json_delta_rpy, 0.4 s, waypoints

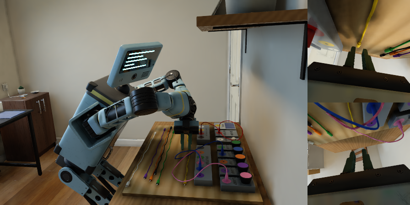R 505 -281 157, 1 -75 -67, 100 2 0, 19. L 480 220 54, 0 74 -68, -100 1 0, 19. Base. Camera 587 -1313 631, -20 95 -25, 98 19 -6

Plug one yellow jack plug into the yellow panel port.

{"right": {"position": {"x": 0.1, "y": 0.2, "z": -0.1}}, "left": {"position": {"x": 0.7, "y": 21.8, "z": -24.5}, "rotation": {"roll": 0.0, "pitch": 0.0, "yaw": -0.9}}, "base": {"forward": 0.0, "left": 0.1, "turn_left": 0.0}}
